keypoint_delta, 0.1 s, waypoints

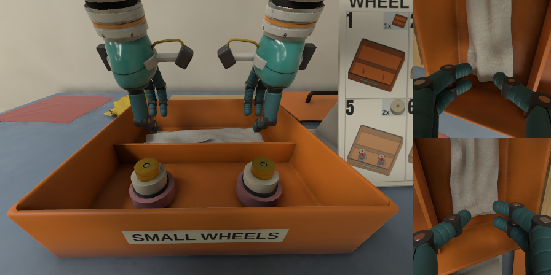R 99 128 283, 0 94 34, -1 -34 94, 27, tips 0 -23 146, 12 21 146, -12 21 147. L -102 129 281, 0 94 34, 1 34 -94, 27, tips 0 23 146, 12 -21 147, -12 -21 146. Base. Head 0 32. Camera 200, 0 53 85, 100 0 0

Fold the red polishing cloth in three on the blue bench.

R499488508502500488502508482t500500500i500500500m500501500 L500488508500501488500510481t500500500i500500500m500500500 B500500500 E501500
